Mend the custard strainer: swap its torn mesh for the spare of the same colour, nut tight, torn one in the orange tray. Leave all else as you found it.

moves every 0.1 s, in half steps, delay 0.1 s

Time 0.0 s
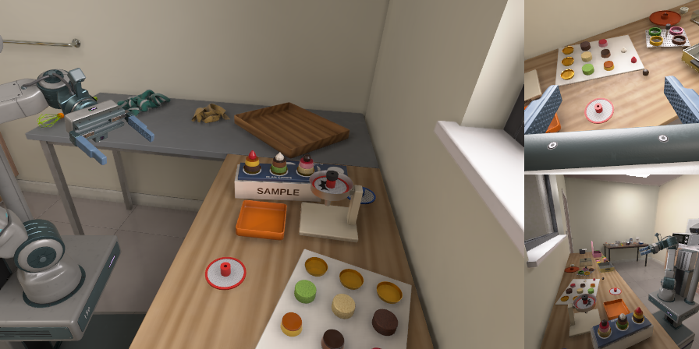C533 R436585402578536450445503416110e320584383

hold
R500496500
R500490500e500490500
R500480500e500478500
R500468500e500466500
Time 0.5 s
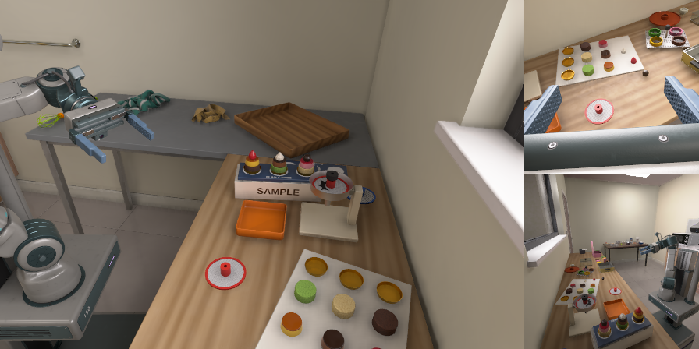C533 R436583402578536450445503416110e320584383

R500460500e500460500
R500452500e501456502
R500446500e503456501
R500450500e503458501
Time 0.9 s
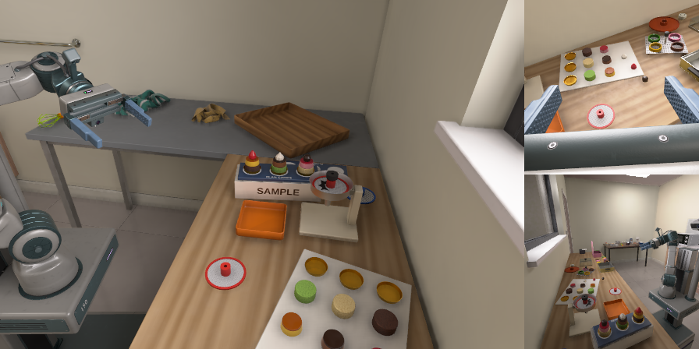C533 R436574402578536450445503416110e320575383

R500460500e500460500
R500462500e500460500
R500458500e500458500
R500456500e500458500
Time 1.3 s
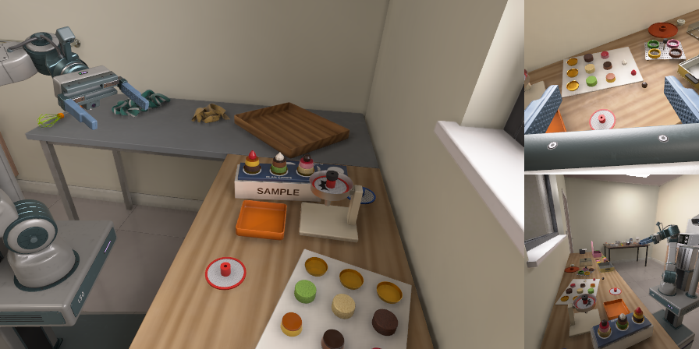C533 R436564402578537450445503416110e320567383

R500460500e500458500
R500462500e500458500
R500458500e500458500
R500460500e500458500
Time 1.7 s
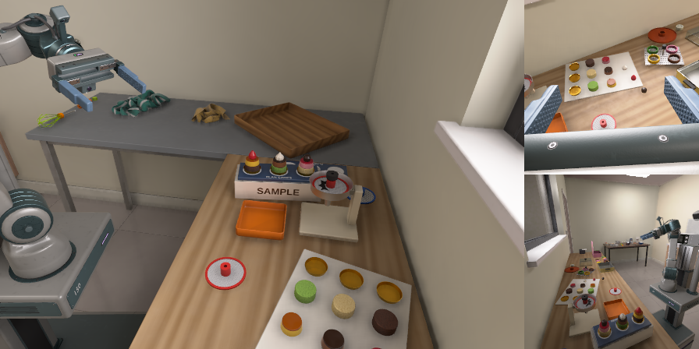C533 R436556402578537450445503416110e320558383

R500460500e500458500
R500458500e500458500
R500456500e500458500
R500458500e500458500
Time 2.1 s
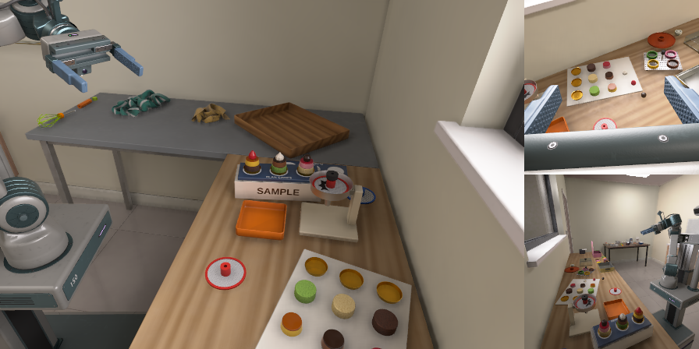C533 R436548402578536450445503416110e320549383

R500458500e500458500
R500460500e500458500
R500460500e500458500
R500458500e500458500
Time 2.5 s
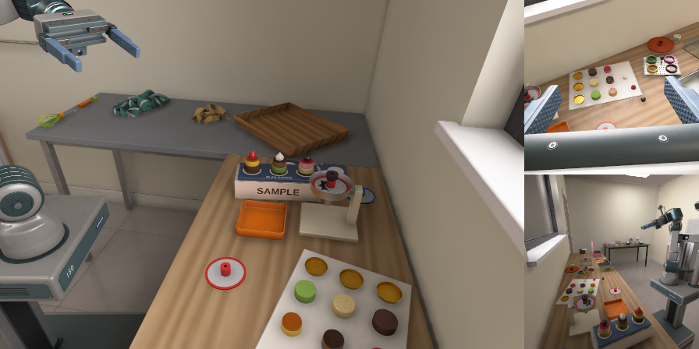C533 R436538402578537450445503416110e320540383

R500460500e500458500
R500468500e497458499
R502478499e497468499
hold
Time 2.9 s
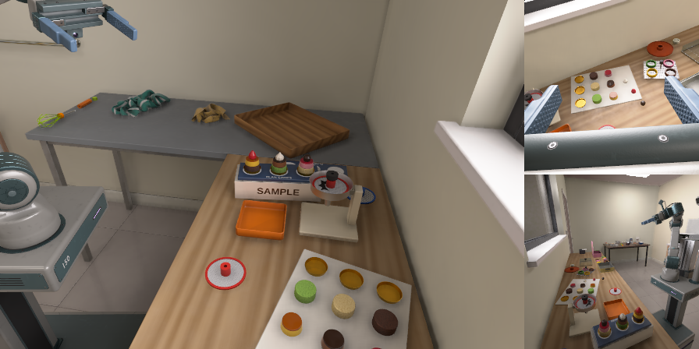C533 R436530402578536450445503416110e320531383

hold
hold
hold
hold
B502500500
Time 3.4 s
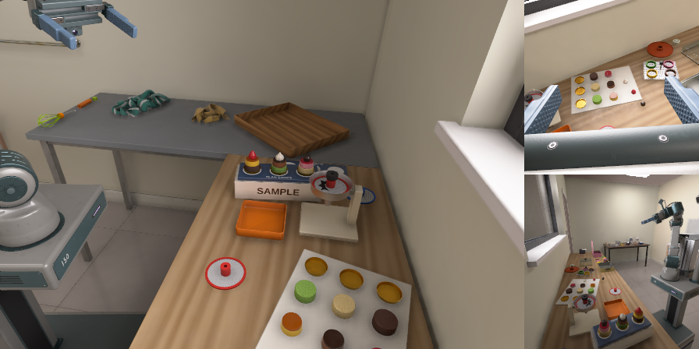C533 R436530402578536450445503416110e320529383

B512500500
B527500500
B542500500
B553500500
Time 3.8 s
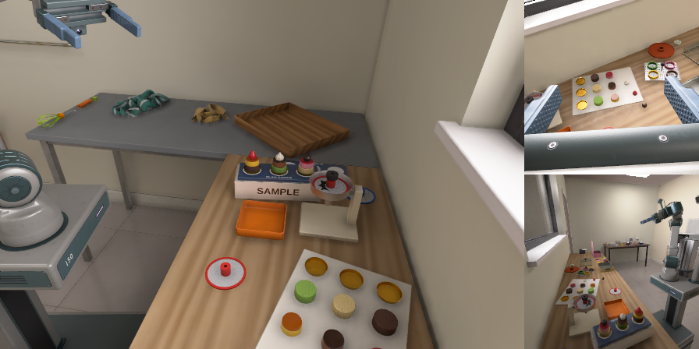C533 R438529402579536450445503416110e325529383

B558500500
B558500500
B553500500
B543500500
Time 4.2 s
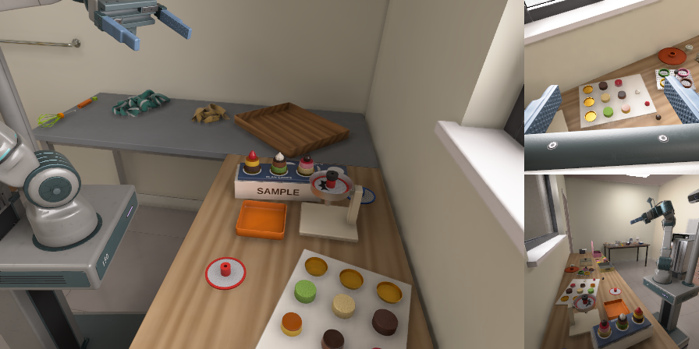C533 R465530403578537450445503416110e348529384

B529500500
B513500500
hold
R494498501
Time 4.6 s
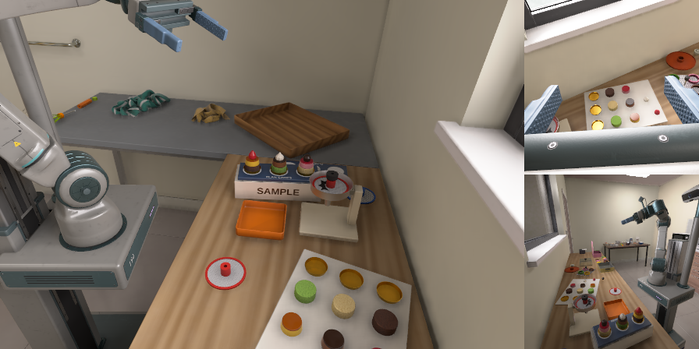C533 R479530403578537450445502416110e362529384

hold
hold
hold
hold
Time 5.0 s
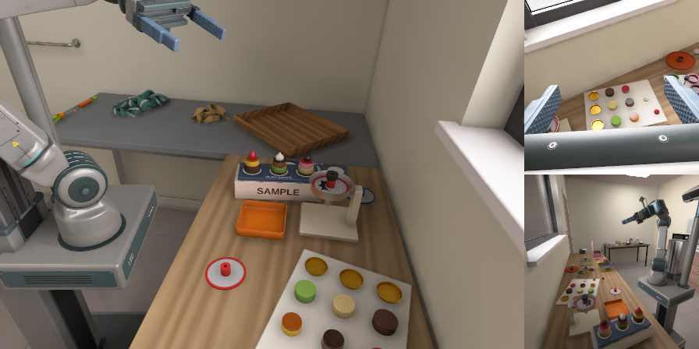C533 R477530403578536450445503416110e361529384

R515514504506510499460
R531530511514520498460
R551548521525532498460
R561560524531542495481
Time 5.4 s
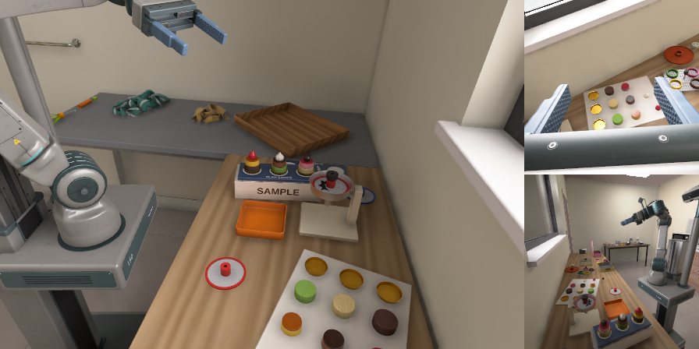C533 R480533404575539446440507421073e364527388

R569568527533548496500
R569570529535548496500
R569570529537548495500
R569570529537548495500
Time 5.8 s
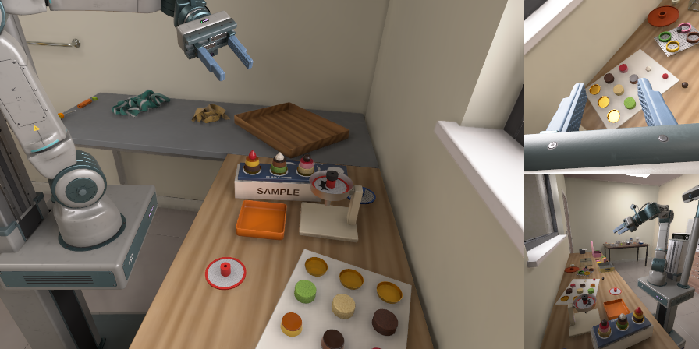C533 R492544409559549436420523444054e384519406

R570572530535548496500
R569572533535546496500
R569570533535546496500
R569568533536548493500
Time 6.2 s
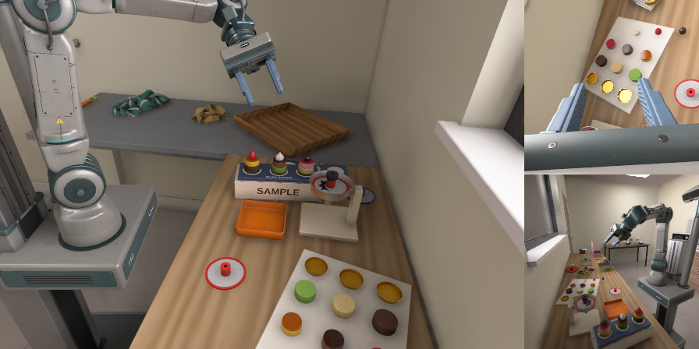C533 R507560416538565434408536483054e407519421

R570570535534548494500
R571570537535546496500
R571570537537546495500
R573570536537548495500
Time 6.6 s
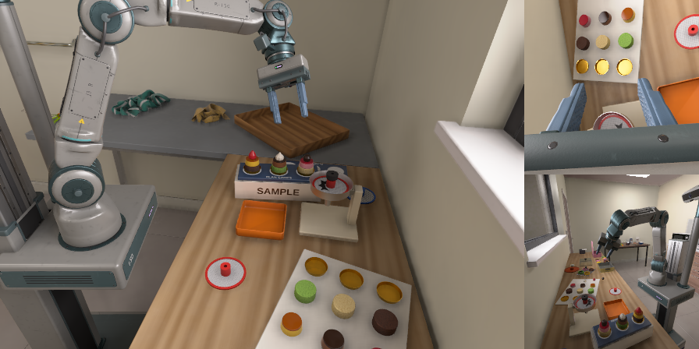C533 R524576424517582445413538530054e430526431

R571568539535548496500
R574568540535546496500
R574568540536546493500
R571568539536548493500
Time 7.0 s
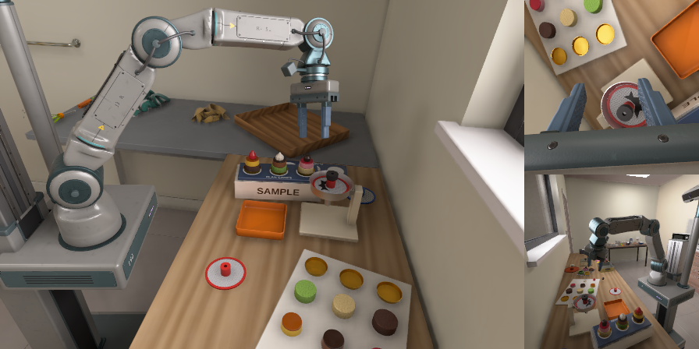C533 R539591433503594465431528567054e452539435

R566574536537548495500
R558576533537546495500
R537566521531538495500
R516546511520528496500
